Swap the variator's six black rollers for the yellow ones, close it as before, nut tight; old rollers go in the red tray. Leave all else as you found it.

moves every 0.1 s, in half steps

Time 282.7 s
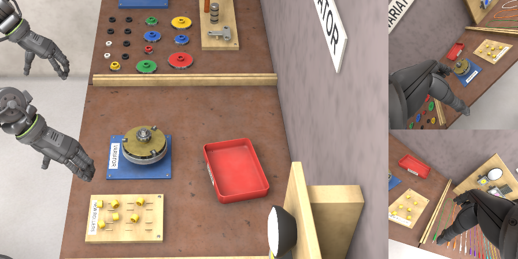C545 R440733456500600500599500487081t513490603i518589604m503590605r489590602l476588586e361689405 L411740543500600499401500512081t513510603i518411604m503410605r489410602l476412586e351708611

R498498499 L498498499
B502503499
B506509495
B511519490
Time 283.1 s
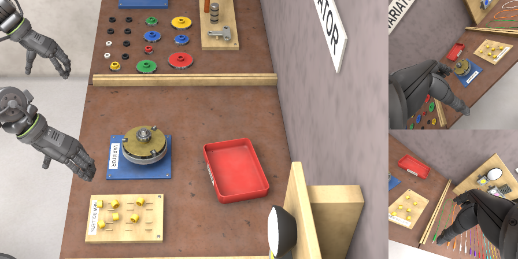C545 R441732456500600500599500486081t513490603i518589604m503590605r489590602l476588586e362689406 L413739543500600500401500513081t513510603i518411604m503410605r489410602l476412586e353708613

B517528485
B523536480
R501500507 B528543477
B531549474
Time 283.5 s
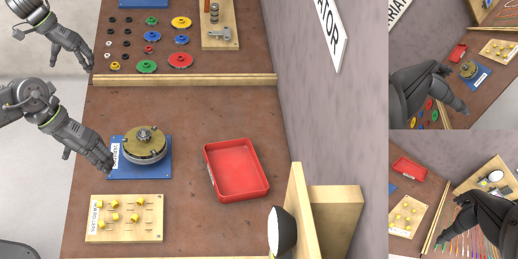C545 R451733463500600500598500481081t513490603i518589604m503590605r489590602l476588586e369689417 L429740552500600500402500519081t513510603i518411604m503410605r489410602l476412586e370708623

L497500501 B534554471
B536556469
B536557469
B536556470
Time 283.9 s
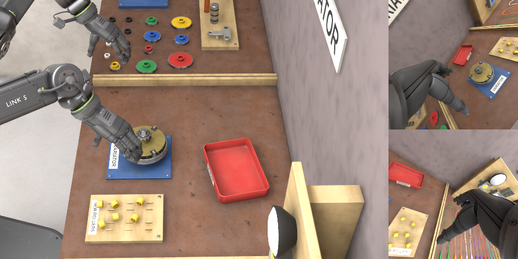C545 R466733472500600500596500472081t513490603i518589604m503590605r489590602l476588586e379689432 L452740562500600499404500528081t513510603i518411604m503410605r489410602l476412586e399708638

B535554471
B533551473
B529546475
B524539479
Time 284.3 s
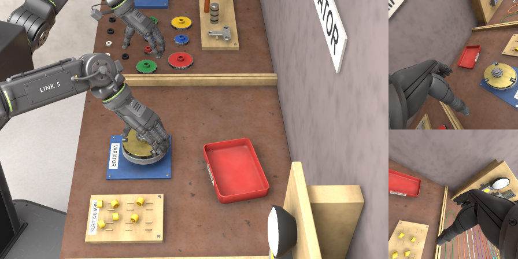C545 R481733478499600500593500464081t513490603i518589604m503590605r489590602l476588586e391689446 L473740569499600499407500536081t513510603i518411604m503410605r489410602l476412586e428708649

B519531483
B514523488
B509514492
hold
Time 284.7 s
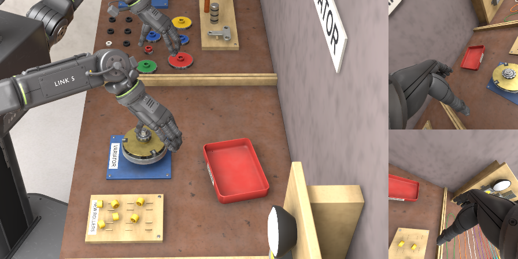C545 R486733480499600500592500461081t513490603i518589604m503590605r489590602l476588586e396689452 L482740572500600499408500539081t513510603i518411604m503410605r489410602l476412586e442708653

hold
hold
hold
hold
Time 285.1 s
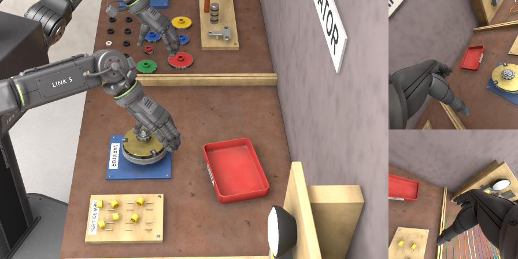C545 R485732479500600500592500461081t513490603i518589604m503590605r489590602l476588586e397689452 L481740571500600500408500539081t513510603i518411604m503410605r489410602l476412586e442708654

hold
hold
hold
hold
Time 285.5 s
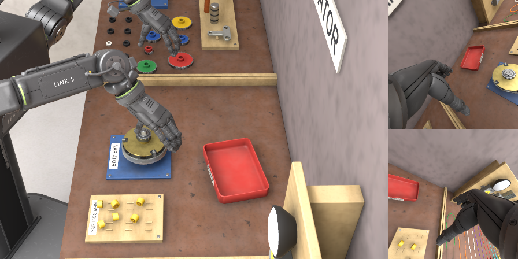C545 R486733479500600500592500461081t513490603i518589604m503590605r489590602l476588586e397689452 L481740571500600499408500539081t513510603i518411604m503410605r489410602l476412586e442708654

Lm500502500
Li498500500m500517498r500511501l500503502
Li496500500m500540486r500539494l501520506
Li496500500m501547466r501551474l505547495
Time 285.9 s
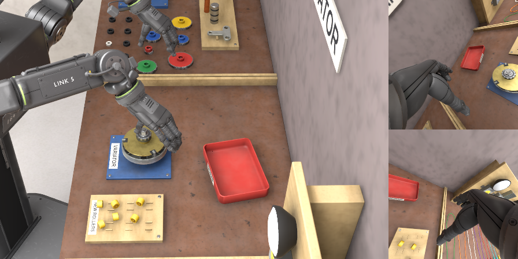C545 R486733479500600500592500461081t513490603i518589604m503590605r489590602l476588586e397689452 L482740571500600499408500539071t513510603i515411604m503442597r489438600l477426591e442708654

Li497500500m502532462r502539458l506550470
Lm501512473r502517462l504531461
Lr500503480l501507473
Lr500501493l500499489
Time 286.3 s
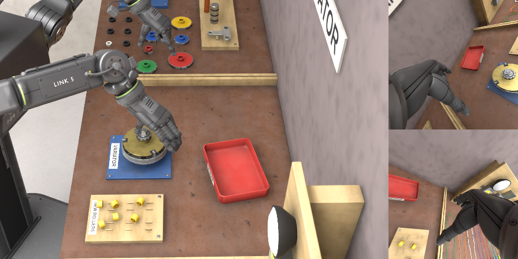C545 R486733479500600500592500461081t513490603i518589604m503590605r489590602l476588586e397689452 L481740571500600499408500539061t513511603i513411604m505463564r491466558l482468555e442708654

Lt500499500i500501500r500500497l500499495
R492498489 L496500491500508500500t500494501i500506501
R486496472 L491502479500520500500t500489501i500511501e515508494
R473492445 L487506466500532500500t500485501i500515501e522512489
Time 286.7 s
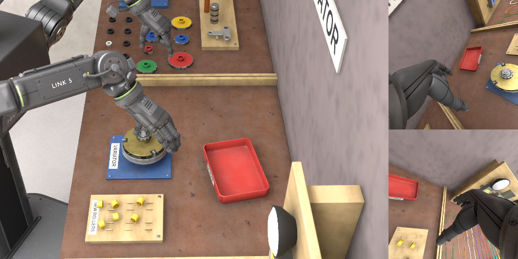C545 R485732477500600500592500461081t513490603i518589604m503590605r489590602l476588586e396689451 L481740570500600500410500544048t513502604i513420605m505463563r491466555l482467550e442709653

R463490416 L485508456500542500500t500487500i500514500e527514487
R453488393 L484512450500546500500t500488500i500513500e526510485
R448486378 L482514449500548500500t500487500i500512500
R442484371 L482516449500548500500t500497500i500502500
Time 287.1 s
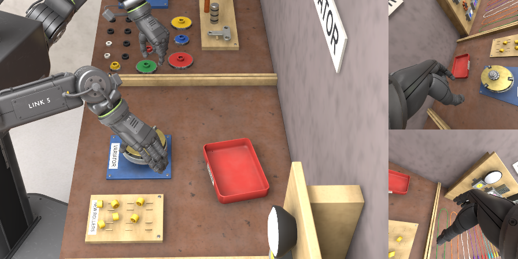C545 R478730460500600500592500461081t513490603i518589604m503590605r489590602l476588586e387693443 L479742562500600500424499565024t513486605i513437605m505463563r491466555l482467550e447710651

R441482370e430534449 L481518451498548499500t501486498i501513498m500500498r500500499l501500499
R444484372e434532458 L483520452498548499500t499500500i500503500m501500500r500500501l501500500
R446484377 L483522452498548499500t499497500i499503500r500500501
R453486393 L484526450500548500500t500492498i500508498m501500500r501500500
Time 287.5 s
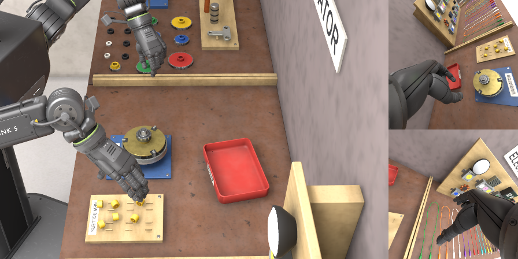C545 R469728439500600500592500461081t513490603i518589604m503590605r489590602l476588586e375698435 L476746554500600500445500583017t512482604i513442605m506463562r492466556l482467550e450710648

R461488413 L484530450500548500500t500501500i499499500m499500500r501500500
R472492439 L483536452500548500500t500497500i500503500m499500500r500500499
R482496463 L485542453497548501500t500503501i500495501r499500500e531500464
R490496481 L484552455497546501500
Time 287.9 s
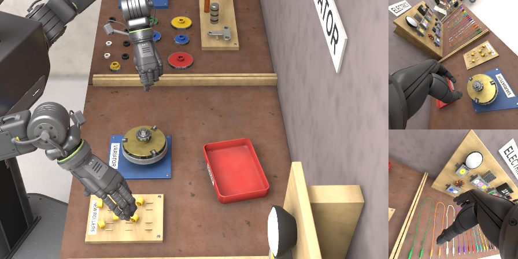C545 R465727429500600500592500461081t513490603i518589604m503590605r489590602l476588586e370702432 L474752545500600501470499595014t513479604i513443605m505463562r492466555l483467550e455710642

L484562455498546499500
R496498498 L484578457500544500500
L487596461500538500500
L490596472500528500500
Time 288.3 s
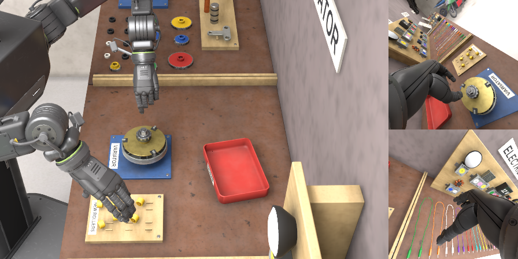C545 R464727428500600500592500461081t513490603i518589604m503590605r489590602l476588586e370702431 L472765538500600501493499600016t513480604i513441605m505463562r491466555l482467550e461712635

L492584485498516499500e525526475
L494560494e515518485
L496540500e508510493
hold
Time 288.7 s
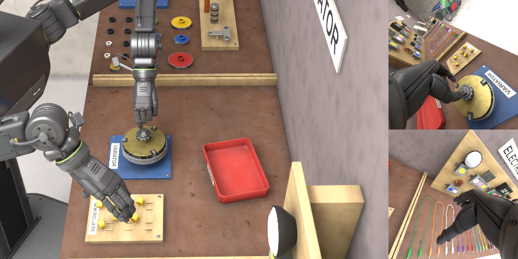C545 R464727429500600500592500461081t513490603i518589604m503590605r489590602l476588586e370702431 L471775537500600500498500600016t513480604i513441605m505463562r491466555l482467550e465716632

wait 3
L497500501
hold
hold
L499500502
hold
hold
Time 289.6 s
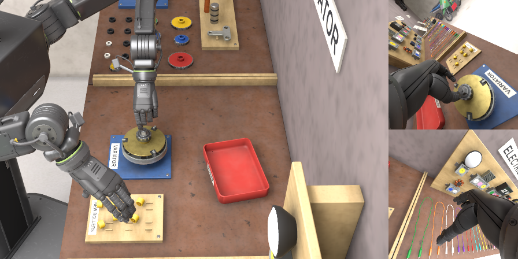C545 R464727428500600500592500461081t513490603i518589604m503590605r489590602l476588586e370702431 L471776537501600500498500600016t513480604i513441605m505463562r491466555l482467550e465716632

R496496503
hold
hold
R498498504
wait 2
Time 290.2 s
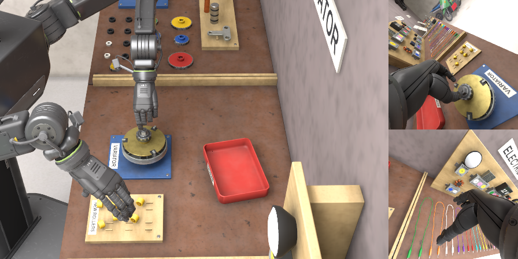C545 R464726429500600500592500461081t513490603i518589604m503590605r489590602l476588586e370702431 L471776537501600500498500600016t513480604i513441605m505463562r491466555l482467550e465716632

L501510503499502502500
L503522504
L503532506
L502536505
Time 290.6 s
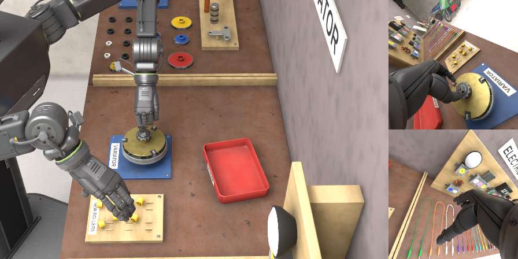C545 R464726429500600500592500461081t513490603i518589604m503590605r489590602l476588586e370702431 L472780537500600500499500600016t513480604i513441605m505463562r491466555l482467550e465717632

L501530503
L499520502
L497510501
L497504501
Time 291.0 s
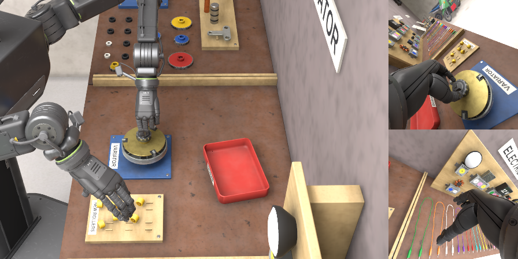C545 R464726429500600500592500461081t513490603i518589604m503590605r489590602l476588586e370702431 L472783537500600500499500600016t513480604i513441605m505463562r491466555l482467550e466719632

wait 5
L496498503
hold
hold
hold
Lt500497500i500501500
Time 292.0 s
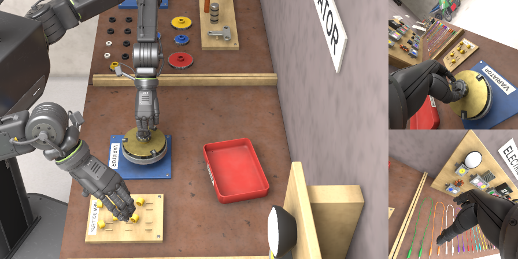C545 R464726429500600500592500461081t513490603i518589604m503590605r489590602l476588586e370702431 L472783537500600500499500600016t513480604i513441605m505463562r491466555l482467550e466719632

L499500502t500495500i500504500
Lt500495500
Lt500496500i500504500
L497500501t500496500i500504500
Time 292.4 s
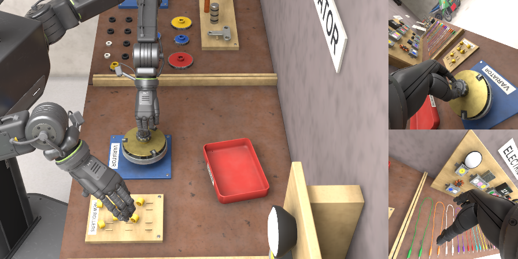C545 R464726429500600500592500461081t513490603i518589604m503590605r489590602l476588586e370702431 L472783537500600500499500600009t513475604i513444605m505463562r491466555l482467550e466719632

Lt500496500i500499500
Lt500496500
L499500502500498500500t501491497i501511497m500500499r500500499l500500499
L499500502500490500500t502481492i503522492m500500497r500500497l500500498
L498500499500480500500t504473487i505528487
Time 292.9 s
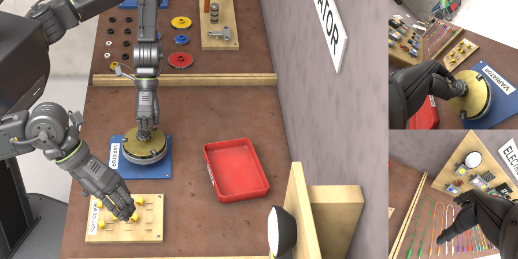C545 R464726429500600500592500461081t513490603i518589604m503590605r489590602l476588586e370702431 L472783538500600500497500600005t513472604i513446605m505463561r491466554l482467549e466719632

L497498501500468500500t503474488m500500497l501500498e497482494
L497498501500456500500m500500497r500500498l501500498
L499498502500448500500t503474487i505526488r500500498
L499500502500438500500m500500497r500500498l500500498
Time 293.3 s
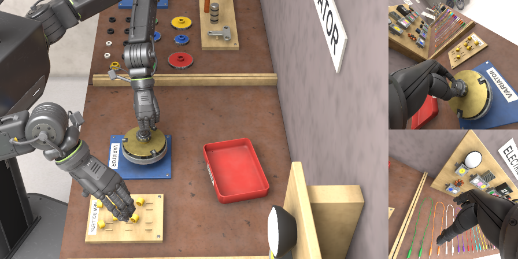C545 R464726429500600500592500461081t513490603i518589604m503590605r489590602l476588586e370702431 L472784537499600500476500597004t512472604i513446605m505463557r492466551l483467547e466717631

L499498502501416498500
L499498502501394498500t504474488i505527488m500500498r500500498l500500498
L499498502498378499500m500500498r500499498e528486422
L499498502498372499500e528462394
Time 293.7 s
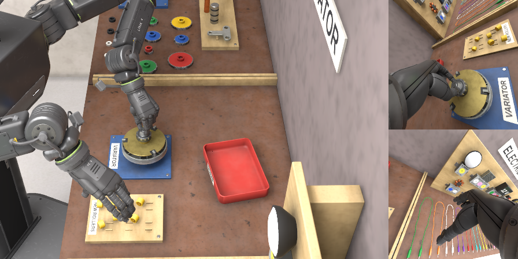C545 R464726429500600500592500461081t513490603i518589604m503590605r489590602l476588586e370702431 L472784537499600501430499572004t512471603i513446605m505463554r492466549l482467544e468716625

L499498502498370499500e512424361
L499498502501368498500t503475488m500499499r500499499l500499499e489392335
L500498504502368496500e459376323
R496498503 L499498506504368497500e434382323
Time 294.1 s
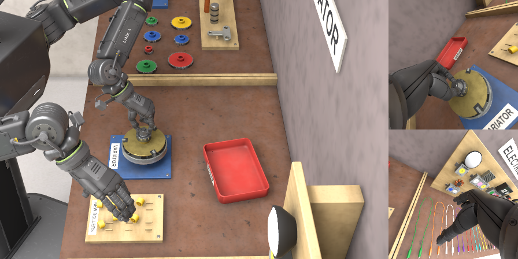C545 R464726429500600500592500461081t513490603i518589604m503590605r489590602l476588586e370702431 L472784537498600500400498507004t513471604i513446605m505462553r492465548l482466543e468701602

L501498507502368496500e431412342
L501498507501366498500r500499499l500499499e438444366
L498498508501366498500e447470387
L496498507500370500500e456486405
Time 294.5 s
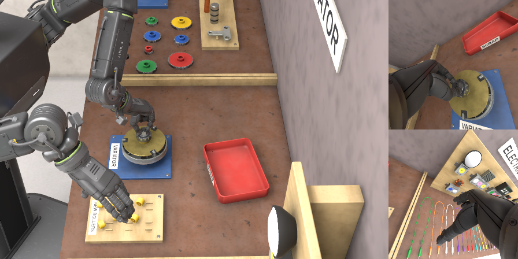C545 R464727428500600500592500461081t513490603i518589604m503590605r489590602l476588586e370702431 L472783537500600500422500438005t515473604i513448605m505462553r492464547l482465543e458689578

L495498504500390500500e467494427
L495498504500412500500
L495498504500446500500
L495500504499472502500t499473488i505524489
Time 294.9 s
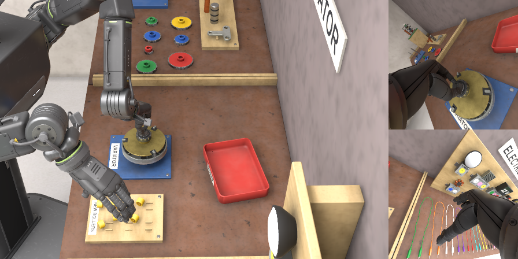C545 R464727428500600500592500461081t513490603i518589604m503590605r489590602l476588586e370702431 L472783537500600501465501406006t515474604i513448605m505462553r492464547l482465542e454689569

hold
hold
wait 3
L495498504t499485495i502513495
Lt501500500i500501500
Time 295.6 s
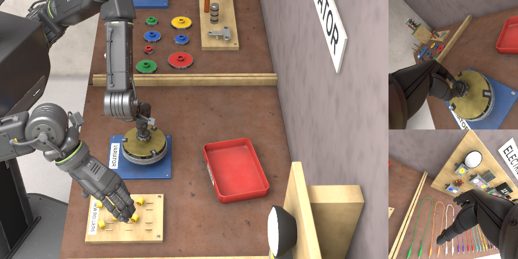C545 R464727428500600500592500461081t513490603i518589604m503590605r489590602l476588586e369702431 L472783537500600501469501405006t515474604i513448605m505462553r492464547l482465542e454689569

L495496504499510502500t500501500i500499500
L496496503499522502500t500501500i500498500
L497496501497540501500t499501500i500498500
L499498502497560501500t499501499i500497500e488482514
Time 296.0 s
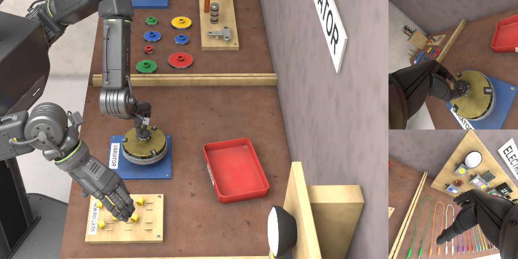C545 R464726429500600500592500461081t513490603i518589604m503590605r489590602l476588586e370702431 L472783537500600500456500410010t515477605i513446605m505462553r492464547l482465542e454688570

L499500502497590501500t498505499i500495500m500501503r500500502l500501503
L498500504500616500500t498504500m500501506r500501503e504482555
L496498503500634500500m500501506r500503504l501502505e531500590
L497498501500642500500m500500505r500501505l500500503
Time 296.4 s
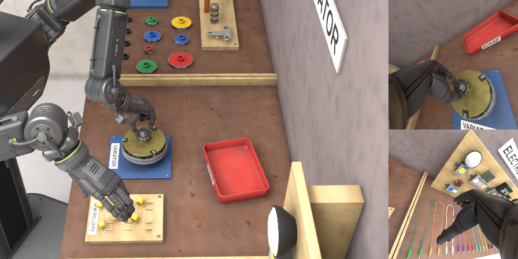C545 R464726429500600500592500461081t513490603i518589604m503590605r489590602l476588586e370702431 L472783537500600501411500454016t513481604i513441605m505464559r492466551l482467547e454685577

L497500501499644502500m500500504l500500503e554532636
L496500500497644501500m500500502r500499503e566568668
L496500500497644501500m500500502r500500502e570610695
L499498502496644500500l501500501e553636704
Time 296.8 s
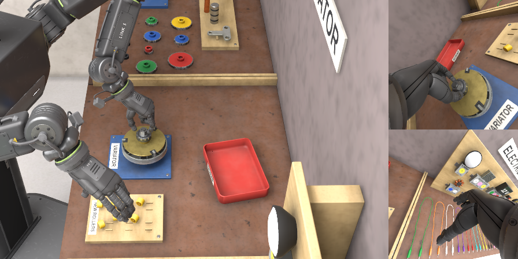C545 R464727429500600500592500461081t513490603i518589604m503590605r489590602l476588586e370702431 L471783537498600501406498533017t513481604i513440605m505464562r492466555l482467549e463694602

L502498505496644498500l501501501e528646688
L502498508496644498500e503626654
L503500506496638498500
L503498504496630500500
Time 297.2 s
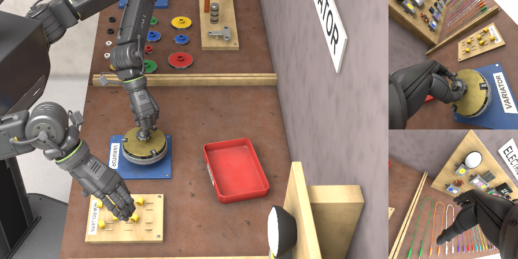C545 R464726429500600500592500461081t513490603i518589604m503590605r489590602l476588586e370702431 L471783538499600503459497591017t513481604i513440605m505464562r492466555l482467550e466713628

L504498500496622500500i500501500e500542530
L505496498495620502500
L504496497495622502500
L501496498495630504500
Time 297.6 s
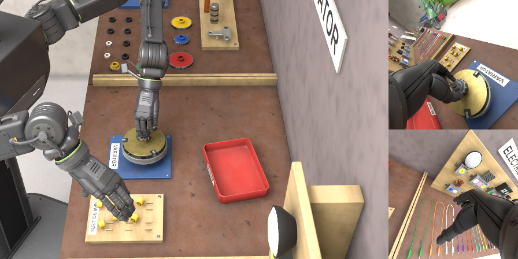C545 R464726429500600500592500461081t513490603i518589604m503590605r489590602l476588586e370702431 L472783538500600503516497599017t513481604i513440605m505464562r492466555l482467550e467721631

L498496499495640504500e541550433
L496496498496644503500
L495496497496640503500e537520402
L495498497496620503500e528496402
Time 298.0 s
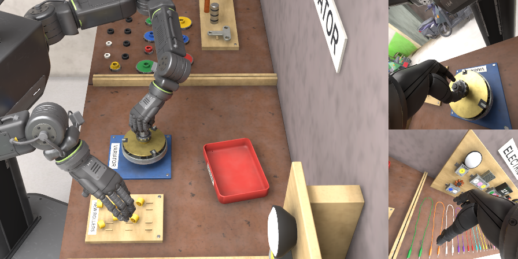C545 R464726429500600500592500461081t513490603i518589604m503590605r489590602l476588586e370702431 L472783538500600501586500551017t513481604i513440605m505464562r492466555l482467550e474728619

L496498500499592502500e517480418
L499498502500556500500
hold
hold
